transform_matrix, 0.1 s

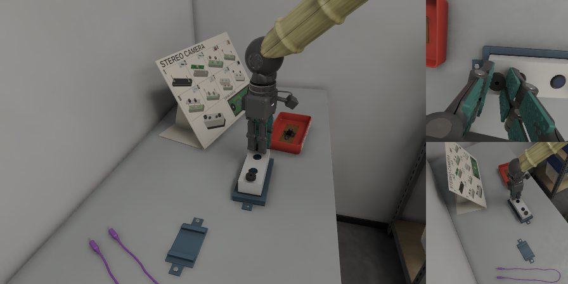R 800 -183 83, 0 0 -100, 6 100 0, 20. Camera 609 433 498, 40 -74 -54, -89 -45 -5
matrix: -0.998 0.064 0.005 0.800 0.064 0.998 -0.004 -0.183 -0.005 -0.003 -1.000 0.083; gripper: 0.020

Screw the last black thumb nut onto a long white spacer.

matrix: -0.999 -0.041 0.005 0.799 -0.041 0.999 -0.003 -0.182 -0.005 -0.003 -1.000 0.082; gripper: 0.035
